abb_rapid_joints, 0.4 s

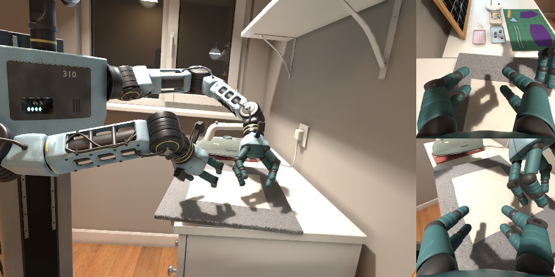R joints 58 -11 -54 60 81 -69 37, 455 243 941, -19 78 -60, 97 24 0, 53, tips 19 -35 131, 19 34 131, -19 34 131, -19 -34 131. L joints -54 105 37 95 -39 35 -150, 559 334 942, 53 -55 -65, -72 -69 0, 54, tips 19 35 131, 19 -35 131, -19 -35 131, -19 35 131. Torso joints 658. Camera 898 -252 1182, -65 73 -21, 73 68 9
T_ROB_R: MoveAbsJ [57.8,-11.1,-53.6,60.1,81.0,-69.5,37.2], vmax, fine, tool0;
T_ROB_R: g_MoveTo 53.4;
T_ROB_R: Set_thumb [18.6,-35.2,130.7];
T_ROB_R: Set_index [18.6,34.4,130.7];
T_ROB_R: Set_middle [-18.6,34.4,130.7];
T_ROB_R: Set_ring [-18.6,-34.4,130.7];
T_ROB_L: MoveAbsJ [-53.6,104.9,36.7,94.9,-38.8,35.1,-150.0], vmax, fine, tool0;
T_ROB_L: g_MoveTo 54.1;
T_ROB_L: Set_thumb [18.6,35.3,131.0];
T_ROB_L: Set_index [18.6,-35.0,131.2];
T_ROB_L: Set_middle [-18.6,-35.0,131.2];
T_ROB_L: Set_ring [-18.6,35.0,131.2];
Set_torso [658.3];

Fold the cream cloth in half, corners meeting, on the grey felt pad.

T_ROB_R: MoveAbsJ [54.3,-13.5,-54.1,54.8,80.7,-65.6,31.1], vmax, fine, tool0;
T_ROB_R: g_MoveTo 53.8;
T_ROB_R: Set_thumb [18.6,-35.4,130.6];
T_ROB_R: Set_index [18.6,34.8,130.8];
T_ROB_R: Set_middle [-18.6,34.8,130.8];
T_ROB_R: Set_ring [-18.6,-34.8,130.8];
T_ROB_L: MoveAbsJ [-63.4,108.5,39.6,92.6,-30.8,29.2,-158.6], vmax, fine, tool0;
T_ROB_L: g_MoveTo 54.2;
T_ROB_L: Set_thumb [18.6,35.4,130.5];
T_ROB_L: Set_index [18.6,-35.6,130.8];
T_ROB_L: Set_middle [-18.6,-35.6,130.8];
T_ROB_L: Set_ring [-18.6,35.6,130.8];
